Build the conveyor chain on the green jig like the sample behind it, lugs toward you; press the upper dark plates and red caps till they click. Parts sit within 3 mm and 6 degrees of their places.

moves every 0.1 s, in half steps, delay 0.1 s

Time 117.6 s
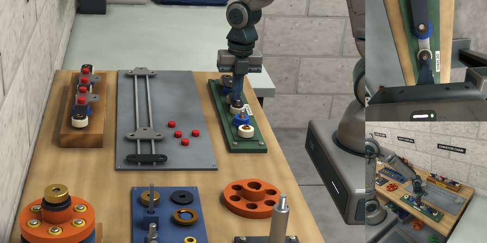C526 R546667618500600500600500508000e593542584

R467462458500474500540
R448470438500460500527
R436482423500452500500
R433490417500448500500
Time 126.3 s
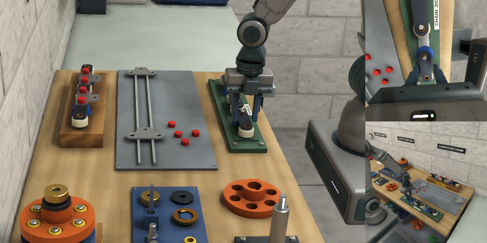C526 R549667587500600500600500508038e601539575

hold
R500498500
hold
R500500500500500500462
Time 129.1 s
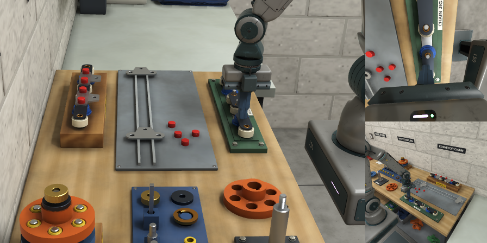C526 R547664586500600500599500514000e603539575

R408494485502436500539
R404502484500430500500
R402508484500428500500
R400514487500426500500
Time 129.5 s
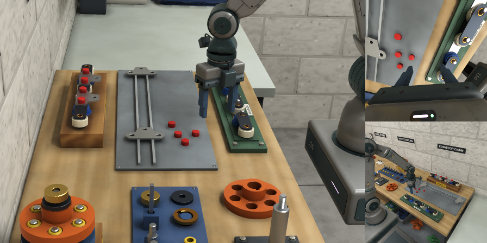C526 R529662583501600500583499556070e591542574

R402518484500426500500
R402520484499428502500
R404522486499428502500
R407522487500430500500
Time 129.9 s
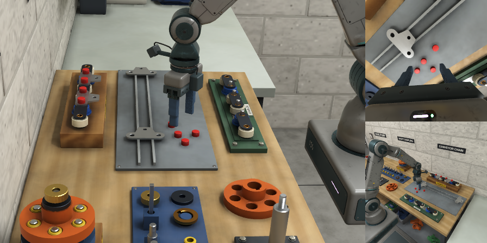C526 R508665580501600500541500591070e574550575

R421518488500442500500
R440514490500456502500
R464508494500472502500
R483504496500486500500
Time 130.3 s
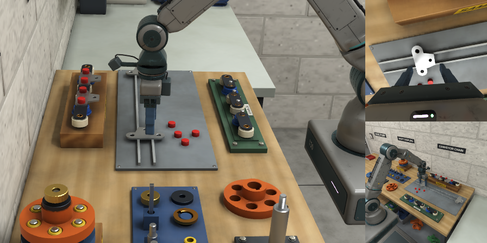C526 R491669577500600500498500600070e561559578

R494502499
hold
hold
hold
hold
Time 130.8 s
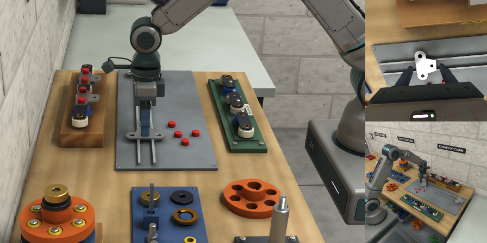C526 R488669576500600500492500600070e560561578

R502508500
R502516500
R502520500
R500518502
R500514502
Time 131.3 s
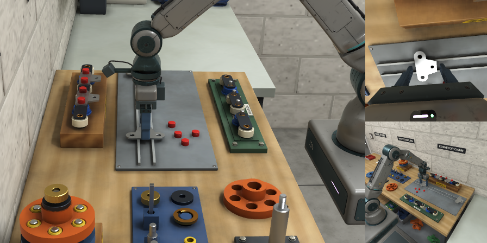C526 R488672576501600500492500600070e559561578

R500510500
hold
hold
R500500500500500500460
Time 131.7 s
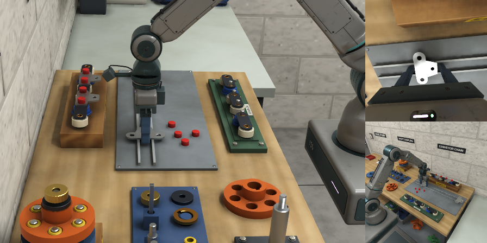C526 R488674576501600500492500600070e558562578

R500500500500500500460
R500500500500500500460
R500500500500500500490
R500500500500500500490
R500500500500500500490
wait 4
R502492501
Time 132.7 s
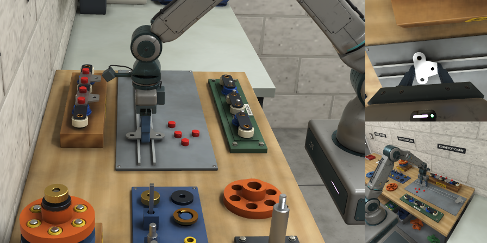C526 R488674576500600500492500600056e558562578

R505484503500504500500
R521478509500518502500
R541478517500532500500
R564476528500548500500
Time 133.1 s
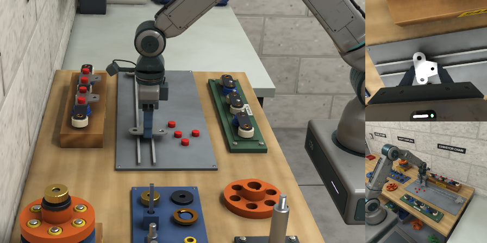C526 R491671578500600500501500600056e560560578

R576478535500560500500
R585480537500564500500
R585482537500566500500
R585482537500568500500
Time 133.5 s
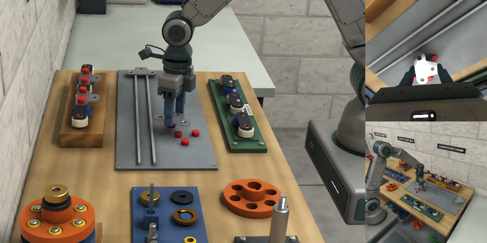C526 R508667585500600500544500590056e572551577

R585484537500566500500
R587486537500566500500
R585486537500566498500
R585488537500566498500
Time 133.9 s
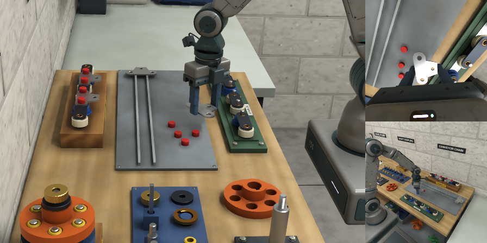C526 R527664594499600500582500557056e585544577

R581490536500562500500
R569492531500552500500
R553494524500542500500
R530498515500526500500
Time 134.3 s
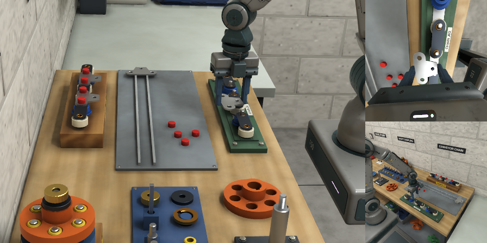C526 R543662601500600500598501517056e598540578

R514498507500512500500
hold
hold
R500500500
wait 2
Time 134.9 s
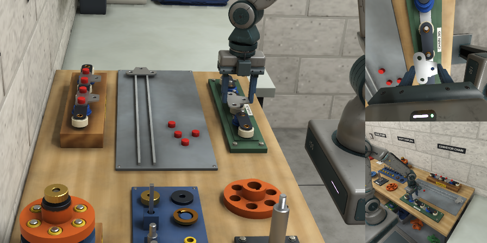C526 R546662603500600500600500509056e601539578

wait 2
R508502500
R519504502
R525504502
R525506502
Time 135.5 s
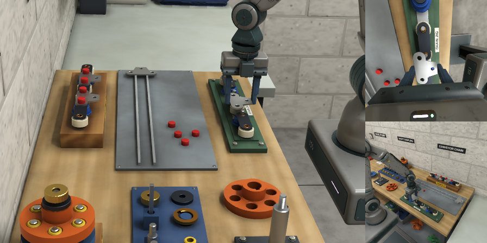C526 R548662603499600500600501509056e602539579

R516506500
R508506500
R502508501
R500512500
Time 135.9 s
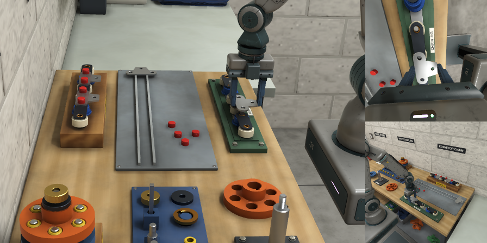C526 R551664603499600500600501509056e603539579

R500514500
R502514500
R502512500
R502510500
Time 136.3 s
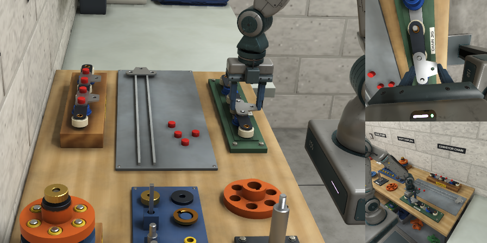C526 R551667603499600500600501509056e601539579

R502504500501500498500
hold
R500502500
hold
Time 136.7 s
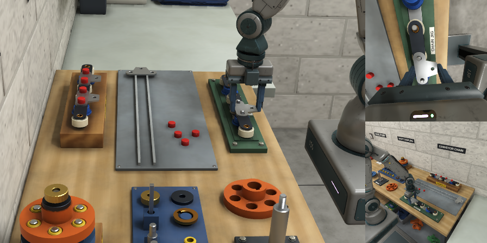C526 R551668603500600500600500508056e599540579

R500502500500500500510
R500502500500500500509
hold
hold
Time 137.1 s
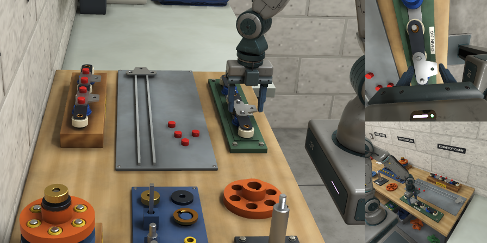C526 R551668603500600500600500508065e599540579

hold
hold
R499486502
R495474505500496500500
R482470521500486500500
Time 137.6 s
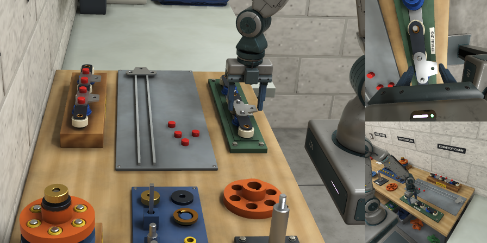C526 R551666603500600500600500509065e600539579

R464474539500476500504
R443480563500464500500
R428486577500456500500
R421494584500450500500
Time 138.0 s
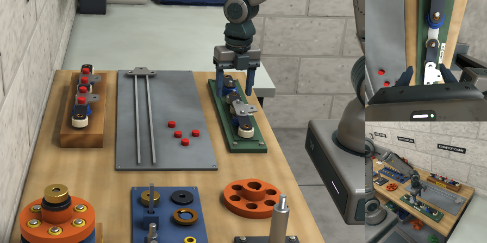C526 R541661613500600500595500530069e597540581

R421498584500448500500
R421504584500450500500
R421508584502450500500
R421512584502450500500
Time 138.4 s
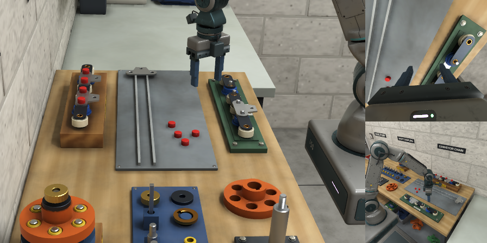C526 R524661631501600499578500563069e581547589

R421514584500448502500
R421516584500448502500
R421518584500450500500
R421518583500450500500
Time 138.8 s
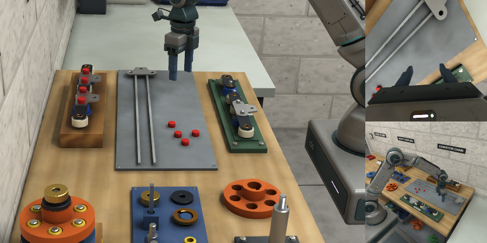C526 R507664649500600500548500588069e568559602

R421518585500450500500
R423516584500450502500
R424516580500452502500
R436514567502460501500
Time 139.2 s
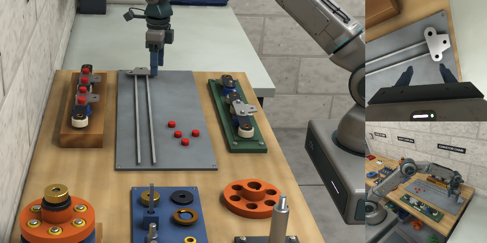C526 R490667667501600499513501599069e557577617

R448510551502468501500
R468504530500480502500
R485502516500492500500
hold
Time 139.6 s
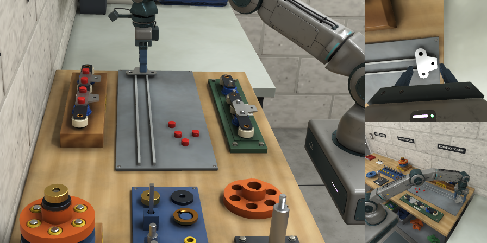C526 R480669677500600499492501600069e550596626

hold
hold
hold
hold
R498506499
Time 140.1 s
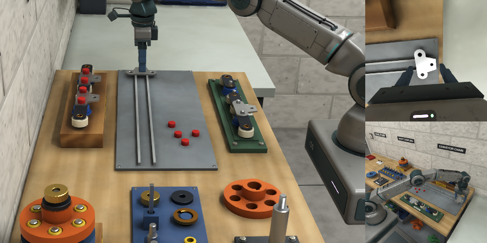C526 R480669677500600500492500600069e550598626

R496514499
R496520499
R498520499
R500514500
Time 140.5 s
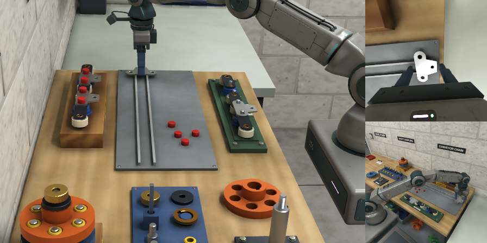C526 R479672677501600500492500600069e549599626

R500508500
hold
hold
R500500500500500500460
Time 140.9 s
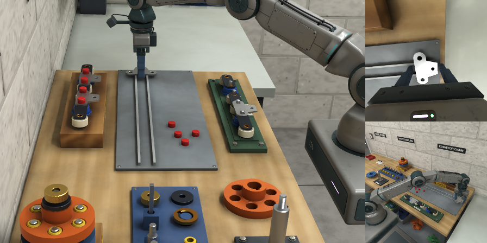C526 R479674677500600500492500600069e549600626

R500500500500500500460
R500500500500500500460
R500500500500500500490
R500500500500500500490
R500500500500500500490
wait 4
R502492500
R505486497500504500500
